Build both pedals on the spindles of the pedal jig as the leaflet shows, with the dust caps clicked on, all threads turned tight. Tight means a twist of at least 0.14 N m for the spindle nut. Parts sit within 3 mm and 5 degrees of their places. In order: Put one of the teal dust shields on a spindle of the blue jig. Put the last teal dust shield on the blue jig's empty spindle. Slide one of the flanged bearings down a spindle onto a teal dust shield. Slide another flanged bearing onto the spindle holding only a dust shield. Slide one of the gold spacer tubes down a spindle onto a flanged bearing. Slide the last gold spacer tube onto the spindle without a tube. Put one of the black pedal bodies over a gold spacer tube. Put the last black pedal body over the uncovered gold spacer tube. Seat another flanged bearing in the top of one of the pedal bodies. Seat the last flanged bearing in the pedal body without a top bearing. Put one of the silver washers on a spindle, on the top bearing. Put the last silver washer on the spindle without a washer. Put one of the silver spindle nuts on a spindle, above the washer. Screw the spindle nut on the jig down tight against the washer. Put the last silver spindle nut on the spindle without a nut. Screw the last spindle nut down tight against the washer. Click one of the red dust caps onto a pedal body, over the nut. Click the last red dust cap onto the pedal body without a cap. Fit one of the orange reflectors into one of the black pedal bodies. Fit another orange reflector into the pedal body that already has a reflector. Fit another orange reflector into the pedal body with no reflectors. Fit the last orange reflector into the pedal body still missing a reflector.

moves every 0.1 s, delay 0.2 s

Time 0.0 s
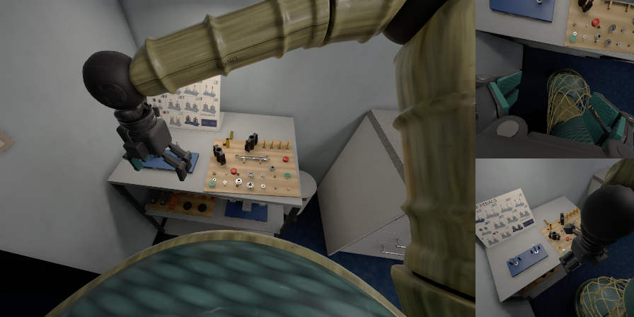C550 R449589320499600500597501475112e566508335

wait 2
R501500500 B500500502
R502500501 B500500505
R502500501500501500500 B500500507
R503500501 B500500509
R504500502500501500500 B500500511
R506500503500502500500 B500500513
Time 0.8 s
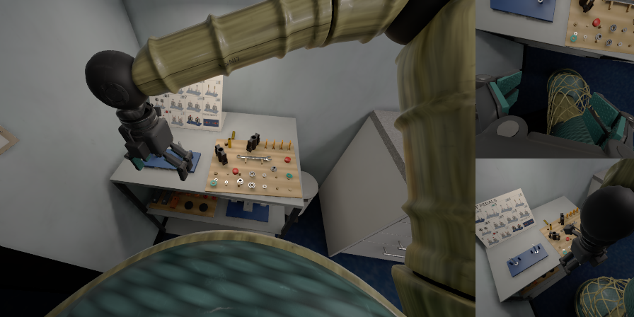C550 R450589320499600500596501474112e567509334

R507500503500502500500 B500500514
R509500503500503500500 B500500516
R510500504500503500500 B500500518
R511500504500503500500 B500500519
R512500504500503500500 B500500520
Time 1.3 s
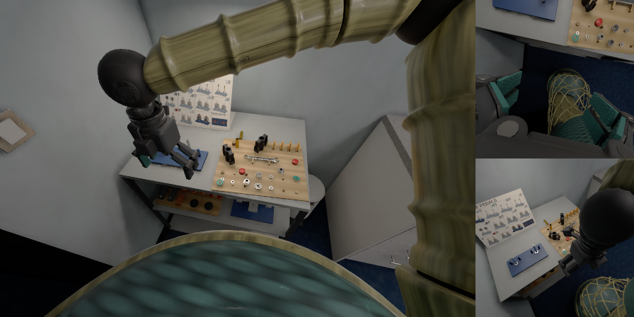C550 R454589322499600500595501470112e572508333

R513499505500504500500 B500500522
R514499505500504499500 B500500523
R515500505500504499500 B500500523
R516500505500504500500 B500500523
R517500504500504500500 B500500523
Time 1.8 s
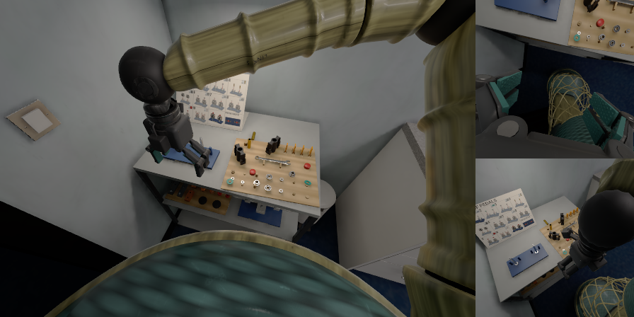C550 R461589325499600500593501463112e579508332

R517500504500505500500 B500500523
R516500504500505500500 B500500523
R516500504500504500500 B500500523
R517500504500504499500 B500500522
R517499503500505499500 B500500521
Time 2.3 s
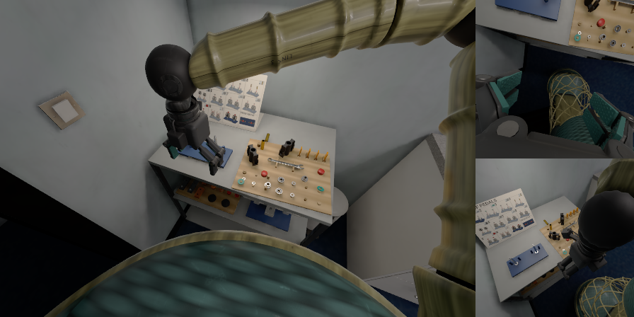C550 R471589327498600500590501455112e589508329

R516499502500505500500 B500500521
R515500502500504500500 B500500520
R515500502500504500500 B500500518
R515500502500504500500 B500500516
R514500502500503500500 B500500514
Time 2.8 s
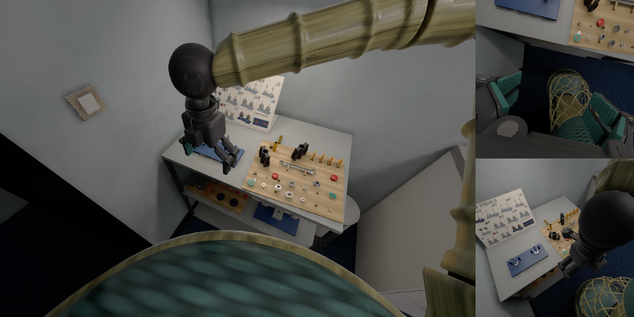C550 R480589328499600500585501448112e597508325

R512500501500503499500 B500500513
R510500501500503499500 B500500511
R508499501500502500500 B500500509
R508499500500502500500 B500500507
R508500500500502500500 B500500505
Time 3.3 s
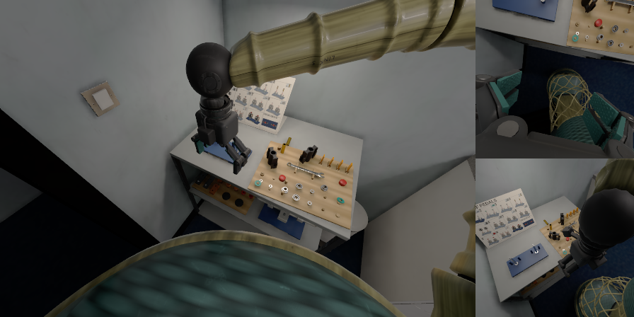C550 R487589329499600500582501443112e604508322

R505500500
R504500500500501500500
R503500500
R502500500500501500500
R501500500
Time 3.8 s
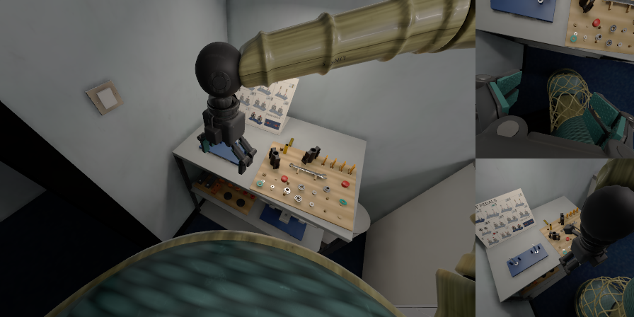C550 R490589329499600500580501441112e607508321

hold
hold
R500495500
R500489500
R500483500
R501482500500500500460
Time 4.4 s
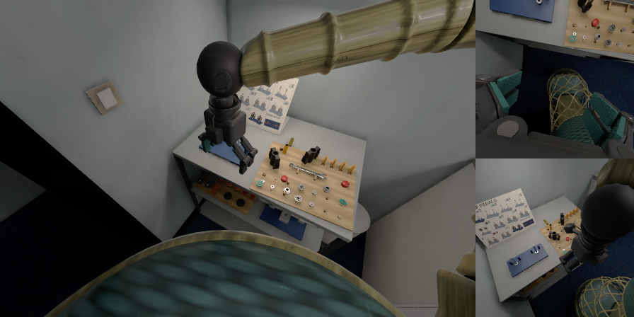C550 R490588329499600500580501440112e608508320

R503491503500500500460
R506504505500499500460
R510519508500499500460
R514530511500499500475
R517538513500498500500
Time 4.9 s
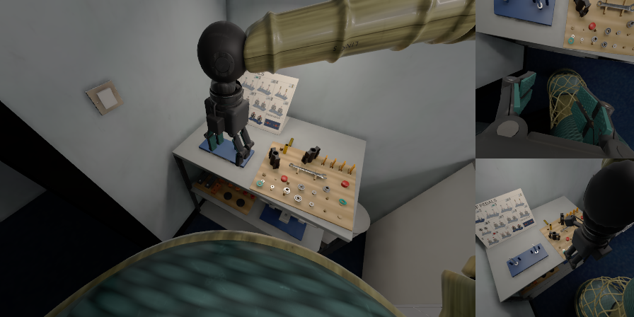C550 R492583330499600501580501441069e610507318

R519543514500498499500
R519546514500498499500
R519546514500498500500
R520545515500497500500
R520545515e514529504
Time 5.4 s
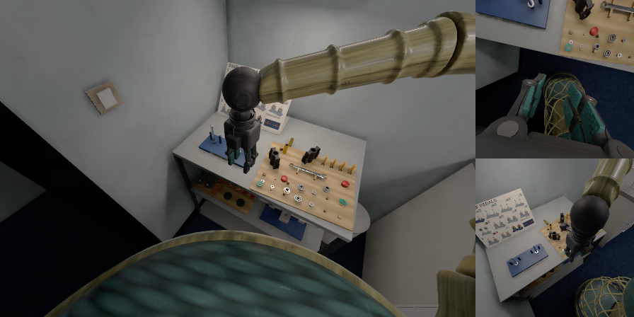C550 R501605338499600500582500443044e617519321

R520545515501498500500e514530503
R519545515501498499500e513528503
R519545514501498499500
R519545514500498500500
R516540512500498500500
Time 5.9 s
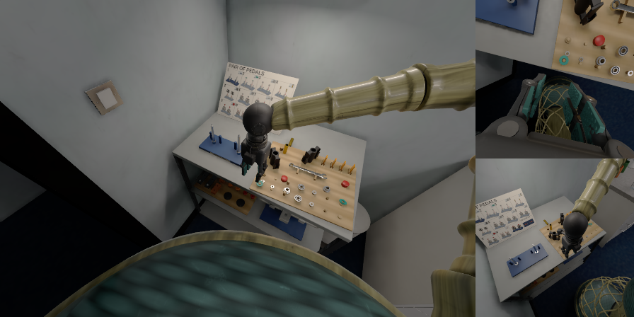C550 R512630346500600500585500447044e624535324

R511534508
R505524504
R501515501
R500506500
hold
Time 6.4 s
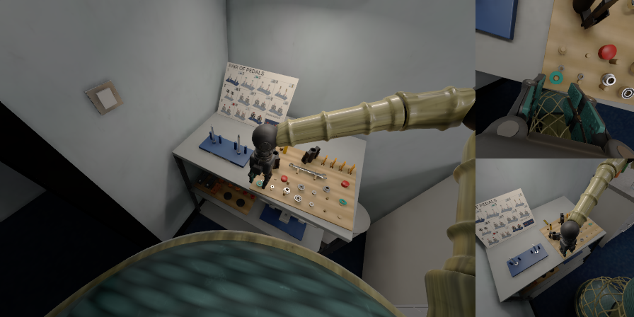C550 R520650351500600499586500449044e627547325

hold
hold
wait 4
R499504501
R499508501e500507502
R499512500e499511503
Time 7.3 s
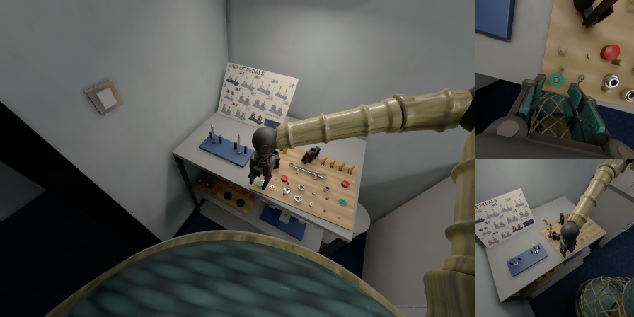C550 R520652351500600500586500449044e627547325

R499514499
R499512499
R500507500
R500503500
hold
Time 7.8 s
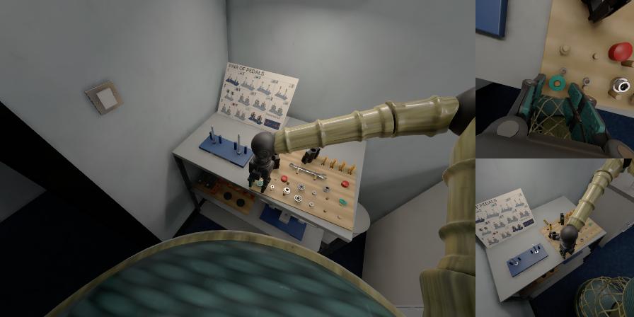C550 R520658351500600500586500449044e626552327

hold
R500500500500499500474
hold
hold
hold
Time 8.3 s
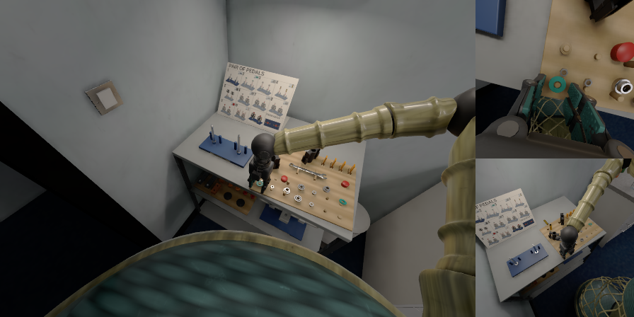C550 R520659351500600500586500450039e626552327

hold
hold
R499494500
R499487500
R499476501
R498466503
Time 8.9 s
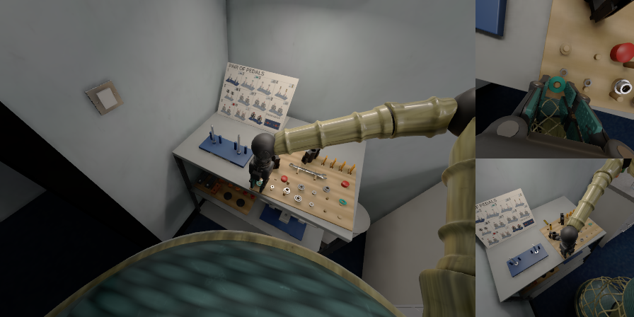C550 R520658351500600500586500450029e626552327

R492461509e497479497
R484461517e489482503
R476468526e478486511
R470475534e471490516
R467480537e467493518
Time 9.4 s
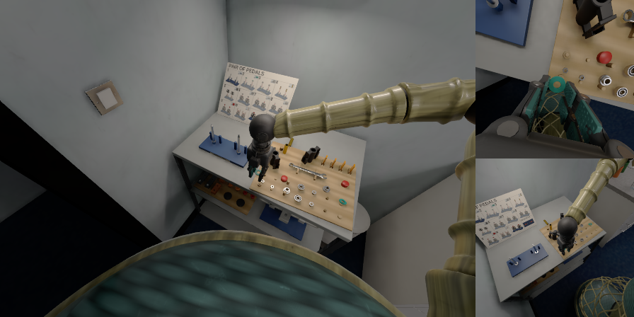C550 R516640355500600500587500450029e624542326

R466482537e466496518
R466483538e464498518
R466484538e464499517
R466483538e462499516
R467483538e461500515
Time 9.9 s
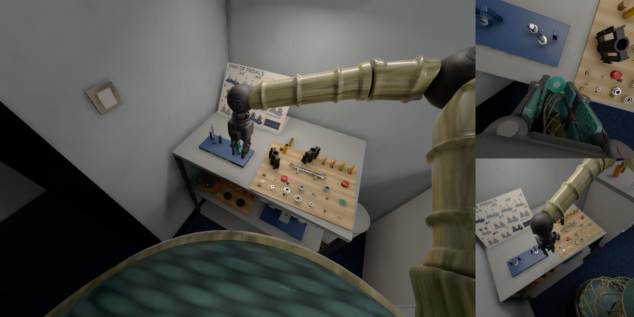C550 R497628378500600499587499450029e602538337

R467483538
R466483538
R466484538
R467484537
R471487533
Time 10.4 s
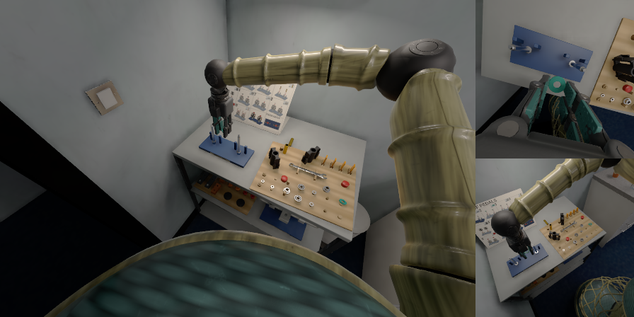C550 R479618399500600499587499450029e580539345

R476492527
R483503520
R489513513
R495516506
R499513502
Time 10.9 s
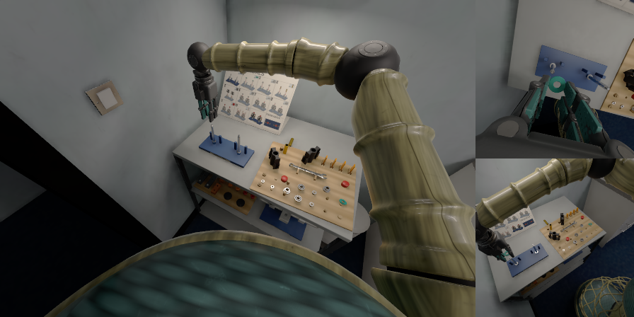C550 R466614413500600499587500450029e565541348

R500507500
hold
hold
hold
hold
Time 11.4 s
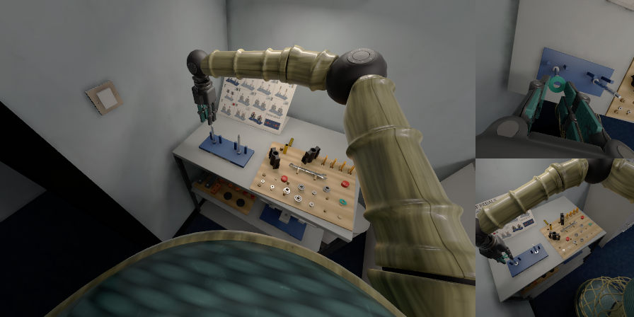C550 R465620415500600500587500450029e563544349

hold
R500505500
R500510500
R500515500
R500517500
R500516500
R500513500
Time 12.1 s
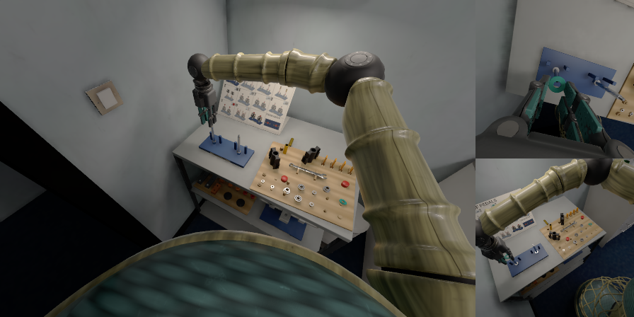C550 R465625415500600500587500450029e563548349

R500511500
R500512500
R500517500
R500525500
R500530500
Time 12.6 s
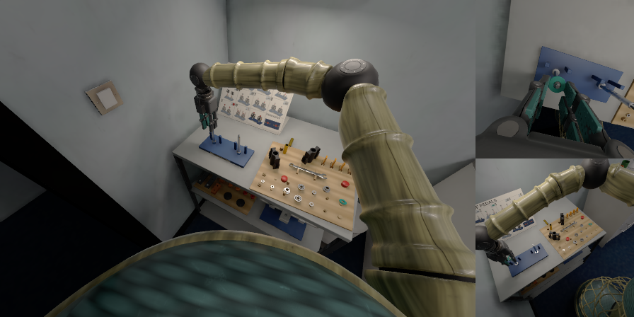C550 R465631415500600500586500450029e562550350

R499534499
R499531500
R499524500
R500516499
R500509500
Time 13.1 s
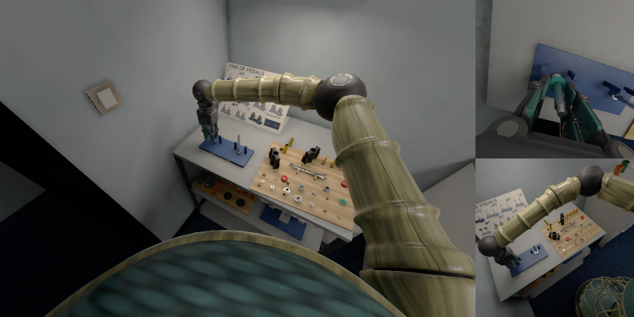C550 R465647415501600500586499450029e561559351

R499504500
hold
hold
hold
R500500500500500500510
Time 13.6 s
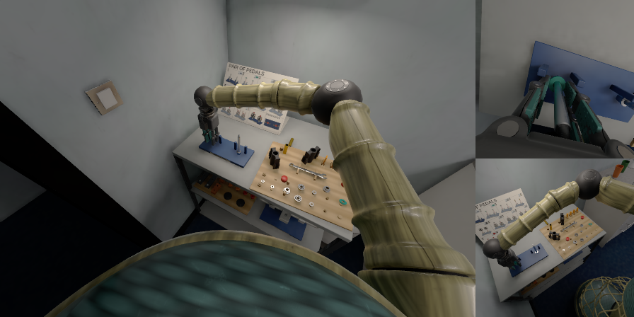C550 R465652415500600500586500450029e561562351

hold
hold
hold
R500499500
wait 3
R500494500
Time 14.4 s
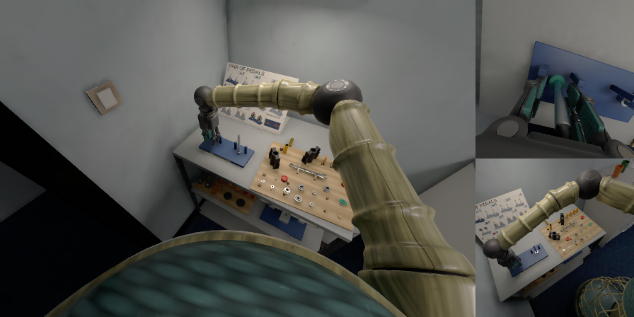C550 R465652415500600500586500450039e561562351

R500487500
R500475500
R500464499
R500453500
R500448500
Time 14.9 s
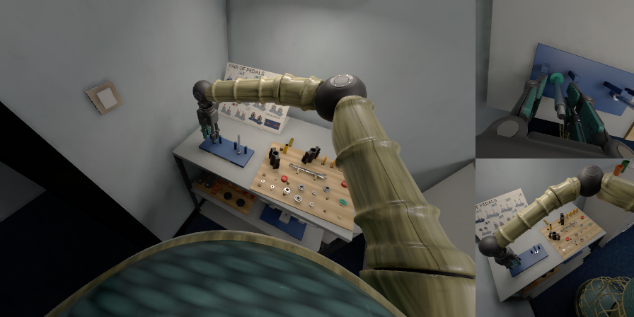C550 R465644415500600500586500450039e561559351

R501448499
R504451497500500500505
R512462493
R520474488499501500500
R531489483498502501500
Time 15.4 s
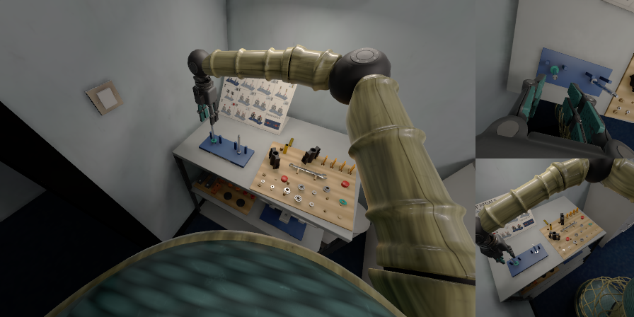C550 R468615413500600501586500450044e567542348

R539501478497503502500
R544508474497503502500
R546511473497503502500
R547512472497503501500
R547513473497502501500
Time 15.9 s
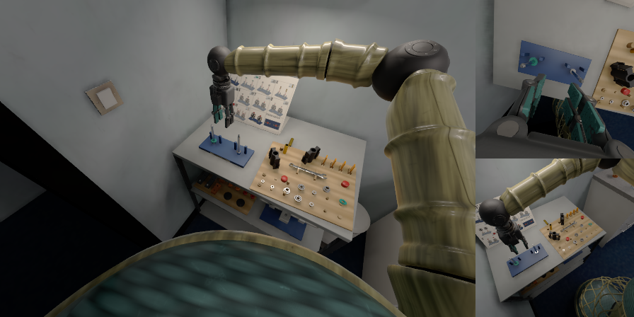C550 R486614402497600498584501446044e585539343

R547513473497502501500
R547513472497503502500
R546512472497503502500
R546512472497503501500
R546513473497502501500
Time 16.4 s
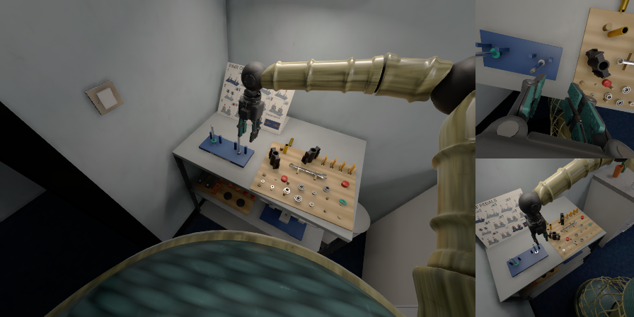C550 R511621387494600494581502442044e613541332

R547513473497502501500
R547513472497503501500
R546512472497503501500
R546512472497503501500
R546512472497502501500
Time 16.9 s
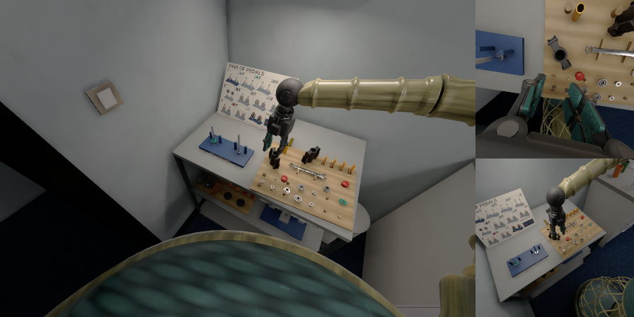C550 R536628372491599491578502438044e637544316

R546512473497502502500
R546512473498503502500
R546512473498503501500e533514455
R546512473497502501500
R545512473497502501500
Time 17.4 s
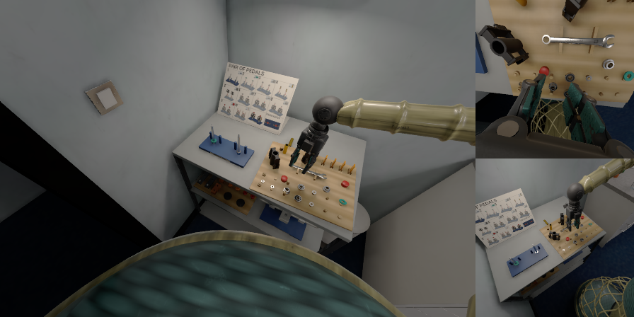C550 R564635355486598488574502433044e662551288

R545512473497503501500
R545511472497503501500
R545511473498503501500
R543512474498503501500
R540512476497502501500e513514457
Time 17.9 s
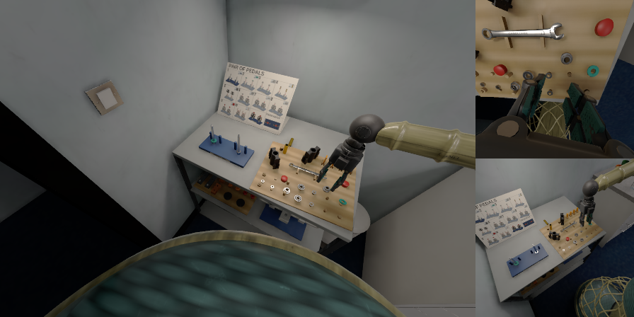C550 R587641341483597485571501430044e673556266

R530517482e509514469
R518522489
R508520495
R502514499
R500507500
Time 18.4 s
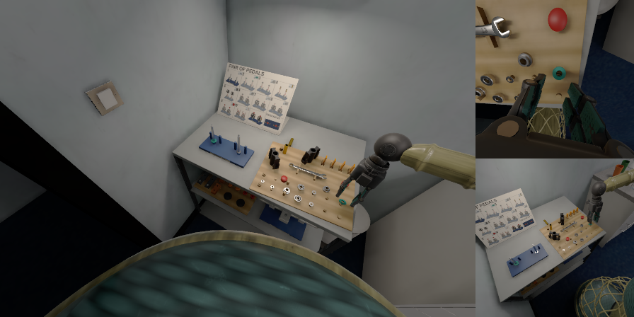C550 R603651331481597482569501428044e679563246

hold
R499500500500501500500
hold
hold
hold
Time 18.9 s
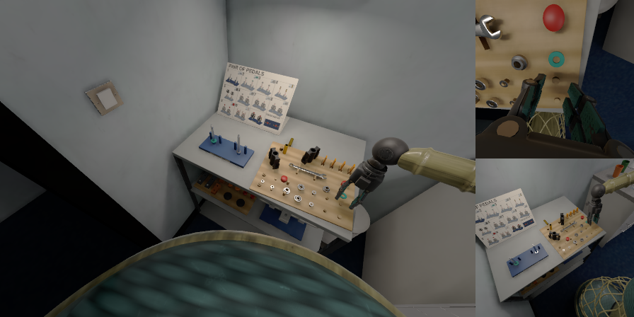C550 R604653331481597482569500428044e679564246

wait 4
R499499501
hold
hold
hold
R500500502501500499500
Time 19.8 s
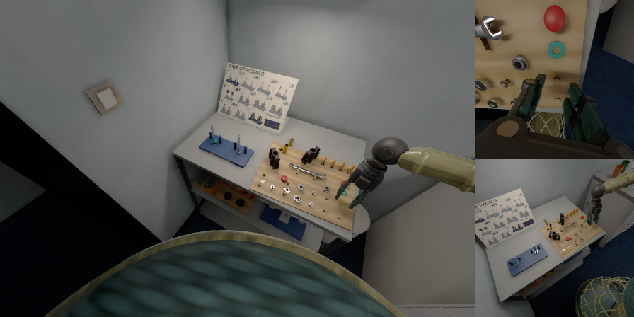C550 R604653331481597482569500428044e679564246

R502500506503500497500
R504501512506500494500
R505502517508500492500
R506503518509500491500
R506503517508500491500
R505502513506500493500
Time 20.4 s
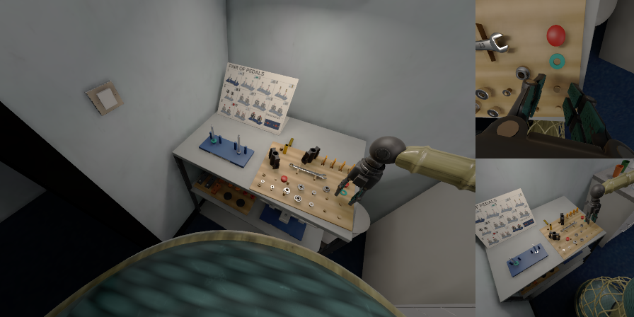C550 R606654336489599490569501428044e679563249

R502501508504500495500
R501500504503500497500
hold
hold
hold
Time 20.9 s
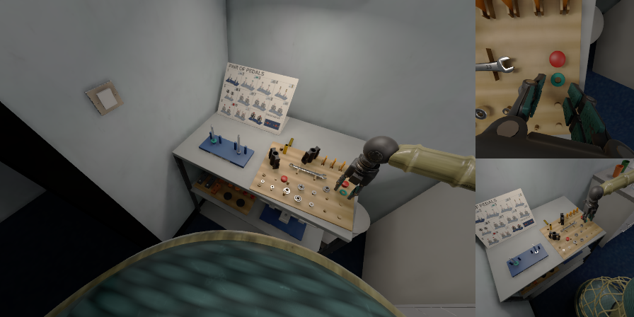C550 R608655342500600500569500428044e678562252

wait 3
R499503499
R499508498
R499512498
R500514499
R500511500
